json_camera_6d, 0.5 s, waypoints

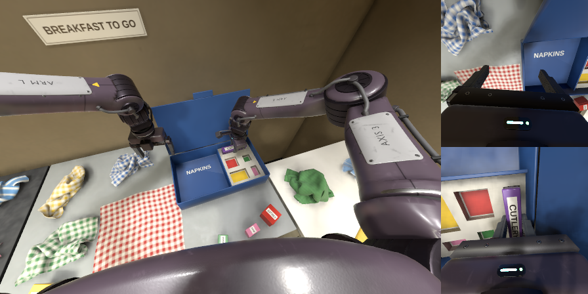R 69 3 766, -5 49 87, -31 -84 45, 29. L -254 26 596, 0 62 79, 99 -11 9, 110. Base. Head -8 52. Camera 670, 0 -61 -79
{"right": {"position": [0.069, 0.003, 0.766], "rotation": [-0.949, 0.247, -0.194, -0.310, -0.837, 0.451], "gripper": 0.029}, "left": {"position": [-0.254, 0.026, 0.596], "rotation": [-0.139, -0.781, 0.609, 0.990, -0.109, 0.086], "gripper": 0.110}, "base": [0.000, 0.000, 0.000], "head": [-0.139, 0.906]}

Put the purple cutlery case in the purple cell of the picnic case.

{"right": {"position": [0.069, 0.003, 0.767], "rotation": [-0.949, 0.247, -0.195, -0.310, -0.837, 0.451], "gripper": 0.044}, "left": {"position": [-0.254, 0.026, 0.596], "rotation": [-0.139, -0.781, 0.608, 0.990, -0.109, 0.086], "gripper": 0.110}, "base": [0.000, 0.000, 0.000], "head": [-0.139, 0.905]}
